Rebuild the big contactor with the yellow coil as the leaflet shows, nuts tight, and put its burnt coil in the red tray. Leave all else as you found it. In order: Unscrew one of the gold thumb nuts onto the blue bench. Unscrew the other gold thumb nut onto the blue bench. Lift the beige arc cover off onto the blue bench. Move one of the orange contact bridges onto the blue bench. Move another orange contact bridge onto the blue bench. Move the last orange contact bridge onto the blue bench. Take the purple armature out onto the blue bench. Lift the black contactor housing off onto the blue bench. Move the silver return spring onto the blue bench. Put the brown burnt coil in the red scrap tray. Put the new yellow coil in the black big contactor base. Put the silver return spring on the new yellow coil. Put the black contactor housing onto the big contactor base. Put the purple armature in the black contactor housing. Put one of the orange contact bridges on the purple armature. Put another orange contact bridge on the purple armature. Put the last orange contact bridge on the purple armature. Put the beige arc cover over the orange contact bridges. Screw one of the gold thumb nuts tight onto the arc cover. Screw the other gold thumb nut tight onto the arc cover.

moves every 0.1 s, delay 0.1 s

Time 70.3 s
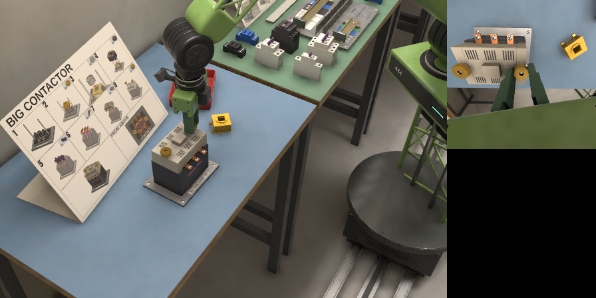C546 R479730490500600500521500598024e562596530

R500500500500459499500
R500500500500459500500
R500500500500459500500
R500500500500458500500
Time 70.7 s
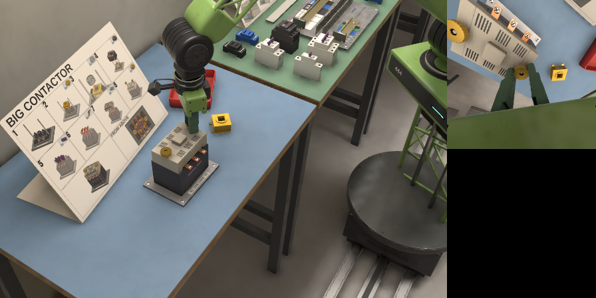C546 R479730490500600500461500592024e562596530

R500500500500458500500
R500500500500459500500
R500500500500459500500
R500500500500459500500
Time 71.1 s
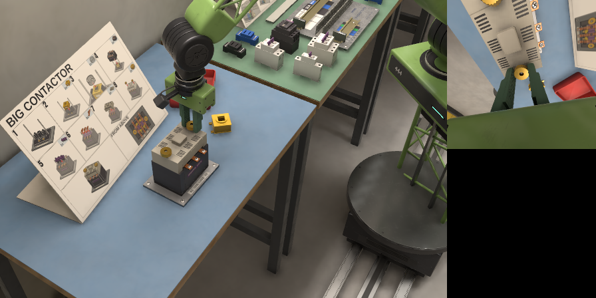C546 R479730490500600500419500558024e562596530

R500500500500459500500
R500500500500459500500
R500500500500459500500
R500500500500458500500
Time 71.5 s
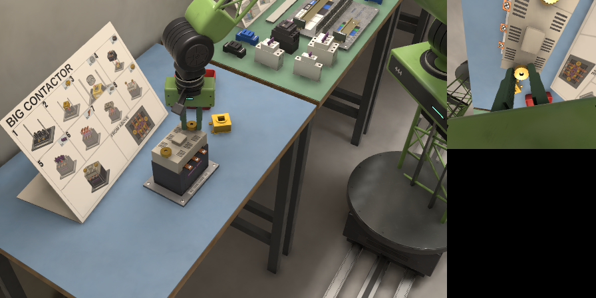C546 R479730490500600500400500493024e562596530

R500500500500458500500
R500500500500459500500
R500500500500459500500
R500500500500459500500
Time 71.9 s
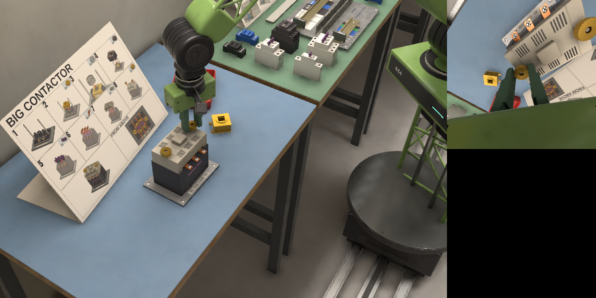C546 R479730490500600500423500437024e562596530

R500500500500459500500
R500500500500459500500
R500500500500459500500
R500500500500458500500
